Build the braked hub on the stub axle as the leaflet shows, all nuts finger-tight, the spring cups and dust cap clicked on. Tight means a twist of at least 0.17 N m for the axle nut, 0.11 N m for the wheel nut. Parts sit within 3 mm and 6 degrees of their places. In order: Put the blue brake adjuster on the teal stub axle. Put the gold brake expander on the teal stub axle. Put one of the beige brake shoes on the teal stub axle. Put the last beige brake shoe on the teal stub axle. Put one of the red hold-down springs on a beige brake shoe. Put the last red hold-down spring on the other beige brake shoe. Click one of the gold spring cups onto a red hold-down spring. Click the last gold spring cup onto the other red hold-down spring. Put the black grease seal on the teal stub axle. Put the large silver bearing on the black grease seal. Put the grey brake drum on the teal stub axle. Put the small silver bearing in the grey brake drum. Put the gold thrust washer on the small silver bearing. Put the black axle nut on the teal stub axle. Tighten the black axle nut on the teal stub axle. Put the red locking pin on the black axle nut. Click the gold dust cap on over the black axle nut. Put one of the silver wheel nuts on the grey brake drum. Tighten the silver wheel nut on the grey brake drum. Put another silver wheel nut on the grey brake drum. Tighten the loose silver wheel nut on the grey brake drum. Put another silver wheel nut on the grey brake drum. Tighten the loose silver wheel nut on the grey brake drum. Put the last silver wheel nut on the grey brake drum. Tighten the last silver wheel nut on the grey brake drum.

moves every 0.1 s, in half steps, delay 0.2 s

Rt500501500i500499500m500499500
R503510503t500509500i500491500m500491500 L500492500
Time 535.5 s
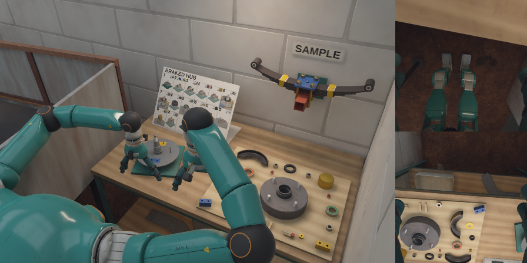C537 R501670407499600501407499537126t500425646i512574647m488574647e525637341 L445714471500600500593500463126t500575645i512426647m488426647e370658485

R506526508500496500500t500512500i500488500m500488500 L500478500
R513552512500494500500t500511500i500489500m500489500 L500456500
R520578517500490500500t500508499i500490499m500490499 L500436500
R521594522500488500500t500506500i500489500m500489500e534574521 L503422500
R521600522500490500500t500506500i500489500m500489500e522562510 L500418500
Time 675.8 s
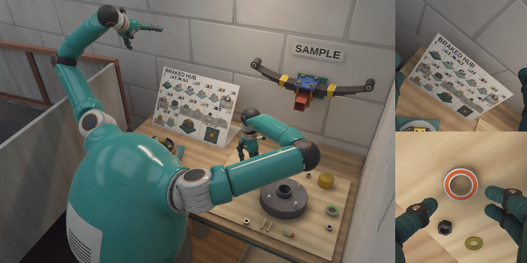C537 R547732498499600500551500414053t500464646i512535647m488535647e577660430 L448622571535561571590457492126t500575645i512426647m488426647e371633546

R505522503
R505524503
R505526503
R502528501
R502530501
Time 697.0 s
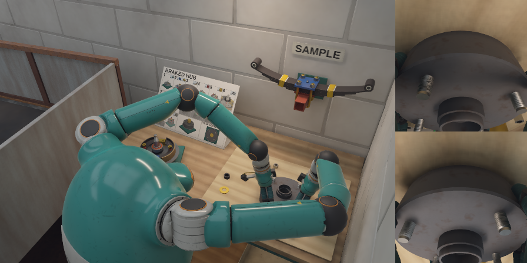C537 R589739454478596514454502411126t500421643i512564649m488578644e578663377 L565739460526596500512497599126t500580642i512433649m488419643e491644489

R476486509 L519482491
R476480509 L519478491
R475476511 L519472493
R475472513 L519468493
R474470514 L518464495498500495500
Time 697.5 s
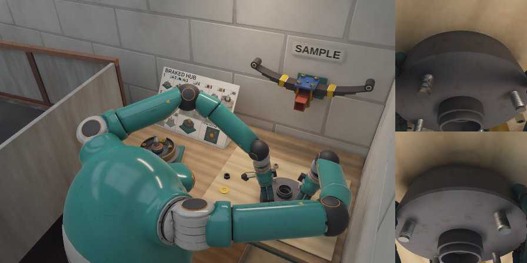C537 R589739453478597513453502412126t500421644i512563650m488578644e578663376 L565738460525597499513497599126t500580642i512433649m488419643e491644489

R475468513 L518462495
R475466513 L518460495
R475466513 L519458493
R475466513e499480502 L519456493
R475466513 L519458493
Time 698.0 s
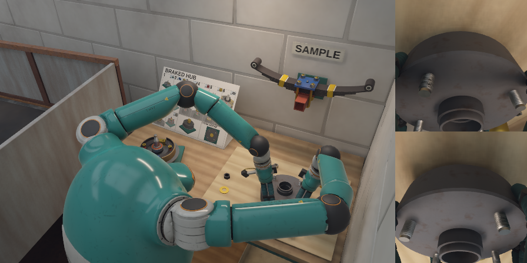C537 R589733453478597513453501412126t500421644i512563650m488577645e578660376 L565733460525597499513498599126t500580643i512433649m488419643e490641490

R475472513 L518466495
hold
hold
hold
R470486517 L514476498
R462484520505496502500 L508474501
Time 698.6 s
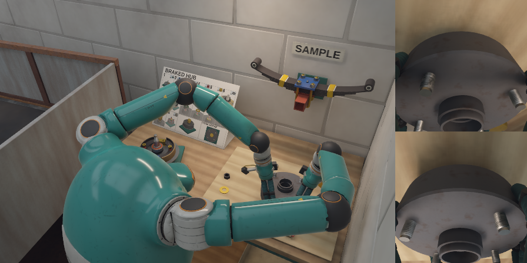C537 R589730453478597513453501412126t500422644i512563650m488577645e578657376 L564730460525597499513498599126t500580643i512434649m488420643e489639490

R456480524 L501472507498502495500
R451480526505496502500 L498468510
R447488524504498502500t500541505i500482500m500470504 L484480530499500497500t500476500i500521499m500529502
R465492524t500515498i500492498m500487499 L467494525t500492499i500507498m500511499
R465488524502502501500t500470494i500527494m500522495 L464488526500502500500t500530494i500475494m500478494
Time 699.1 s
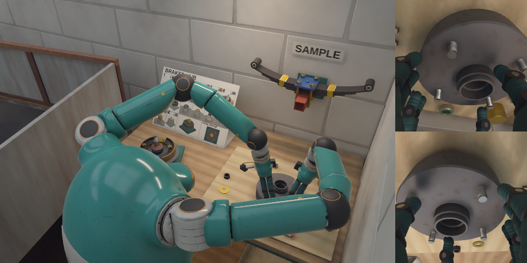C537 R583727456477596514453501412079t500453652i512546652m488552652e577656377 L563725461528596499514497599077t500544651i512452653m488448652e487635492

R461484522502504501500i500533494m500527495 L461484524500504500500e471466526
R461484522i500525495 L461484522
R464486521500502500500i500509497 L466484522500502500500m500491498
R470490517500502500500t500496499 L471490520500502500500
R478490514500502500500 L477490516500504500500
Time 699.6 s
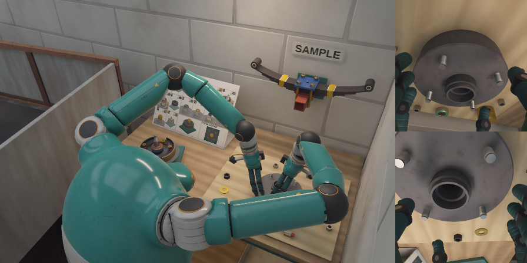C537 R572724463477596516451502413115t500434647i512567647m488565648e577655380 L554723468528596497517498599113t500566646i512435647m488435647e480628500

R482490511500502500500t500499499 L482490511t500501500
R485492509 L485492509
L491496505
hold
R500498500
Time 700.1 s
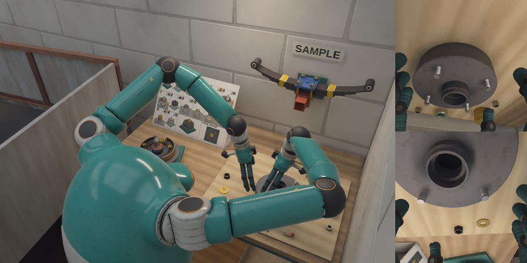C537 R566722466477596515449502414120t500431645i512569646m488568647e577654383 L547721472528596497519498598120t500569645i512433647m488432647e475625504

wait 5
L500498500
R500498500
hold
hold
R495498502 L507498499
R490498502 L510498498
L508500497
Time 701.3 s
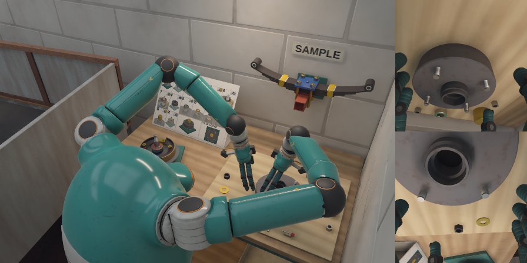C537 R566722467477596516449502414121t500430645i512569646m488568647e577654383 L547721472528596497519498598120t500569645i512433647m488432647e475625505

R497500501 L503500499
hold
hold
B500500501
B499498508
B496493520
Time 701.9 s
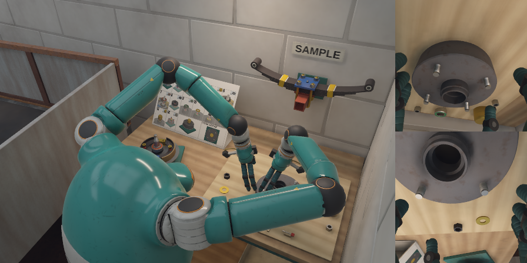C537 R565722467477596516449502414121t500430645i512569646m488568647e577654384 L549721472528596497518498598120t500569645i512433647m488432647e476625504

B494488534
B492484548
B490480558
B489477566
B488476571
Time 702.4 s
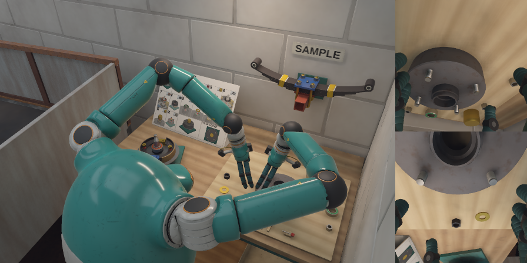C537 R560722473476596513458502409121t500430645i512569646m488568647e580654391 L544721476528596499509498600120t500569645i512433647m488432647e468625501

B488475573
B489476571
B490477567
B490480560
B492483549
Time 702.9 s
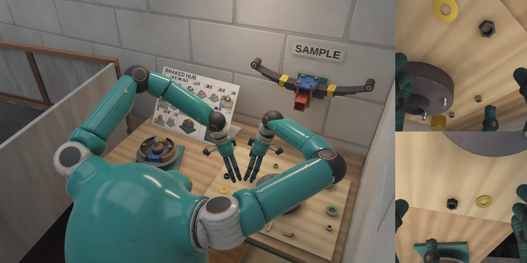C537 R546722485473596506483502401121t500430645i512569646m488568647e587654412 L530720484527596507483498598120t500569645i512433647m488432647e450625489

B494488537
B496492524
hold
hold
hold
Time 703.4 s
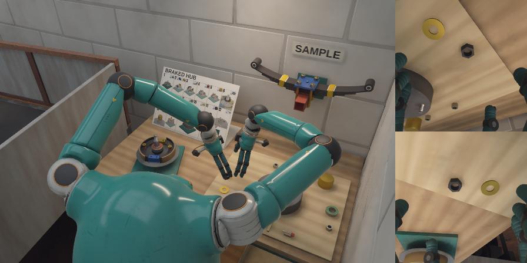C537 R536722491472596502500502400121t500430645i512569646m488568647e588653426 L520721487526596511466498594120t500569645i512433647m488432647e440625478

hold
hold
hold
R498492501 L511490505
R498484504502500499500 L519482509
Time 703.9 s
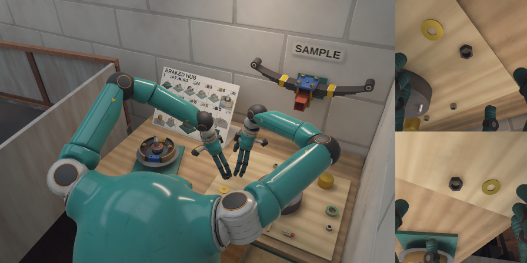C537 R535722492472596502500502400121t500430645i512569646m488568647e588654426 L519721488525596511466498594120t500569645i512433647m488432647e440625478

R495476503 L513478508
R491474501i500499500 L501476504
R483472504500502500500 L492470506
R476472507498504501500 L482470510502500499500
R466474511498504501500 L472474515502502499500m500499500
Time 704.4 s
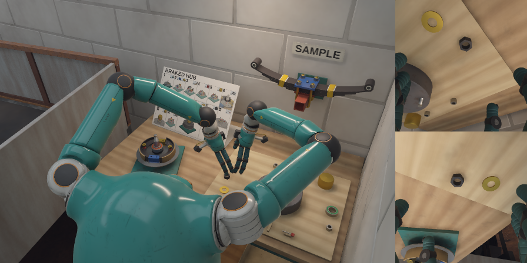C537 R535717492473596502500503400120t500431645i512568646m488567647e588651426 L521716489525596511467498594120t500569645i512433647m488432647e440625478

R457476516500504500500 L464478518500502500500
R451480517500506500500m500502499 L458482520499502498500
R448482520 L453484521499502498500
R445484519501506502500 L453484521500502500500
R447484518501506502500 L453486521500502500500
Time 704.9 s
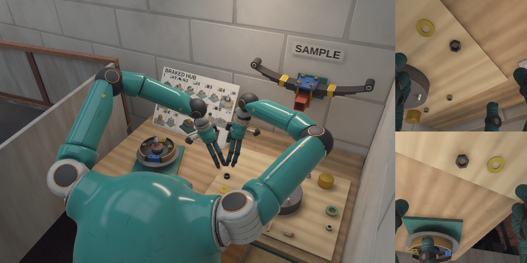C537 R527711496474596503498502400120t500431645i512567646m488567647e583649431 L513710493526596511469498595120t500569645i512432647m488432647e430621480

R448484520501506502500 L455486519500502500500
R448484520498506501500 L453486521500502500500
R448484520498506501500 L453486521500502500500
R447484518501506502500 L453486521500502500500
R447484518501506502500 L453486521500502500500
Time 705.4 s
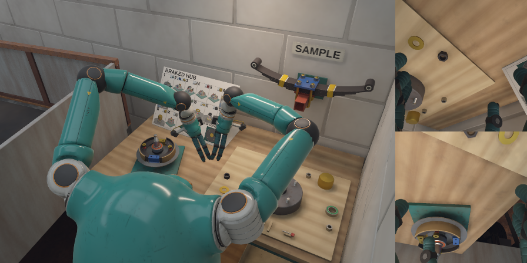C537 R514707501473596504494502400120t500431645i512567646m488568646e575647439 L500706498526596510473498596120t500569645i512432647m488432647e417620481

R448484520500506500500 L455486522500502500500
R448484520500506500500 L456486521500502500500
R446484521501506502500 L453486521500502500500
R447484518501506502500 L455486519500502500500
R447484518501506502500 L455486519500502500500m500498499
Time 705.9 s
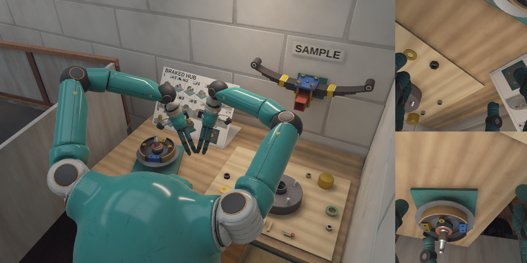C537 R501703506474596505490502401120t500431645i512567646m488568646e564645445 L487702504526596508477498597120t500569645i512433647m488432647e403620481

R448484520501506502500 L456486521500502500500
R446484521498506501500 L455486522500502500500
R445484519498506501500m500500501 L453486521500502500500
R447482518501506502500m500499501 L453486521500502500500
R447482518501506502500 L455486519500502500500e466498487
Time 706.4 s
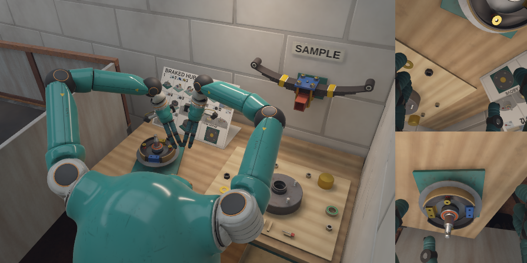C537 R488699511474596506486502401120t500431645i512567646m488569646e552644451 L475698510527596507481498598120t500569645i512432647m488433647e392621479

R448484520501506502500 L455486519500502500500m500498500
R448484520501508502500 L455488519500502500500m500497500
R447482518 L453486521500502500500
R445482519501506502500m500498500 L453486521500502500500
R448484520498506501500 L455488519500502500500
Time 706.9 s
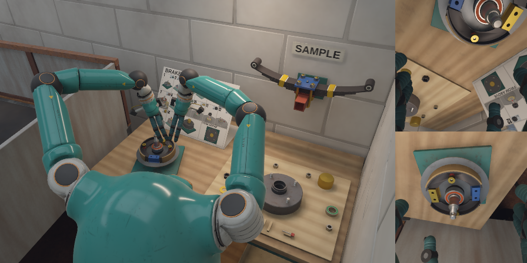C537 R476695516474596507482502402121t500431645i512567646m488569647e539642455 L462694516527596506484498599119t500569645i512432647m488433647e382622476

R449486518498506501500 L457490518500502500500
R449488518501508502500 L458492517500502500500m500496498
R455496517m500497500 L463502516500502500500
R463506514m500497501 L470512514500502500500
R474516511501504502500 L481520508
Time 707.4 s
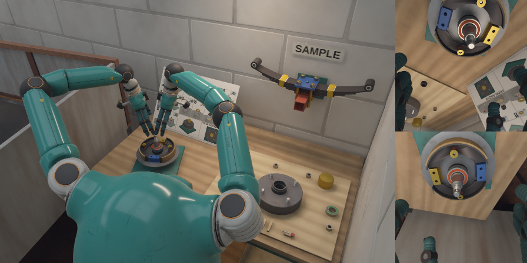C537 R463692521474596508479502402121t500430645i512567646m488569646e521642456 L449690521527596505488498599119t500569645i512432647m488433647e374624473

R483520507 L491524504m500495499
R491520504m500497501 L498522501
R494516502 L502518499m500494499
R496508501498504501500m500496501 L503512498
R496502501
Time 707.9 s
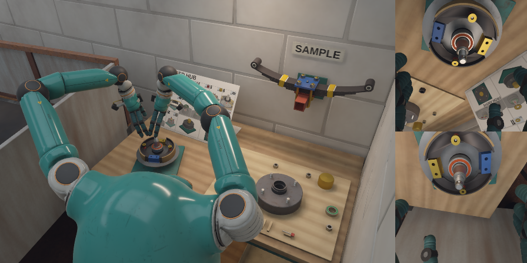C537 R458696524474596509478503403121t500430645i512567646m488569646e514645456 L444694524527596504490498599120t500569645i512432647m488433647e372627473

Lm500494498
Rm500495501
Le503492498
Le508480494
Lm500493498e513470491
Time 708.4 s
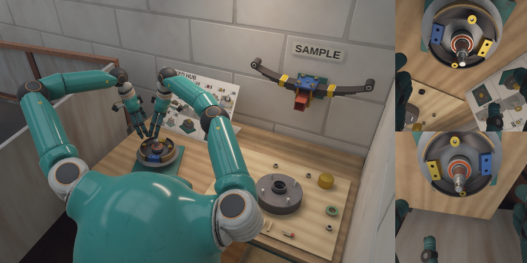C537 R458697524474596508477502403120t500430645i512567646m488569646e513646456 L444695524527596505490498599120t500569645i512432647m488433647e372627473

Le519466492
Lm500492497e520466491
Rm500495502 Le523466491
L505500497502500499500e525464490
Le523468491
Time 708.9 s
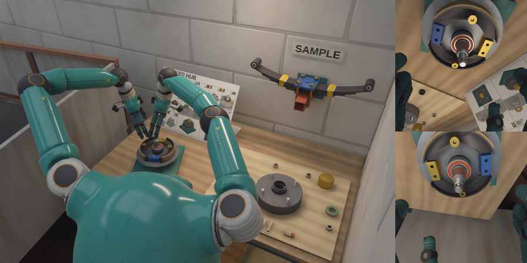C537 R458697523474596508477502403120t500430645i512567646m488569646e513646456 L444695524527596505490498599119t500569645i512432647m488433647e375620472

L503502498500498500500m500492498
hold
Rm500494501
Lm500492497
Rm500493501
Rm500493502
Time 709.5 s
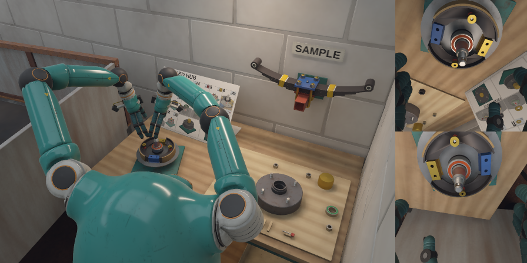C537 R457697523474596508477502403121t500430645i512567646m488569646e513646456 L444695524527596505490498599120t500569645i512432647m488432647e379615470

Re496488498
Re494480495
Re491478494 Lm500491498
Rm500493502e490478492
R495498503e488480494
Re487480492 Lm500491497
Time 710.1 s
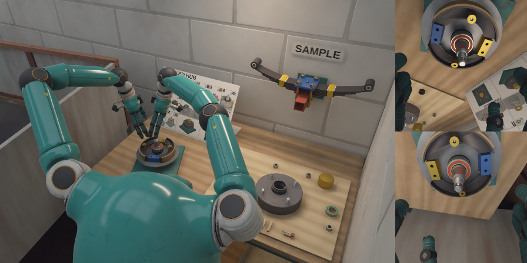C537 R458697523475596508477502403120t500430645i512567646m488568647e512643455 L444695524527596505490498599120t500569645i512432647m488433646e379615470

Re486482490
R494496502e484482492
Rm500492502e484484492
R494498502 L505504497
hold
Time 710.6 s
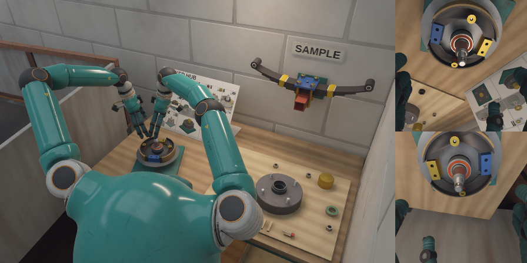C537 R458697523475596508478502403120t500430645i512567646m488569647e509638453 L444695524527596505490498599120t500569645i512432647m488432647e379615470

hold
Lm500490496 B500500498
Rm500492502 B498499491
B493497477
B488496462
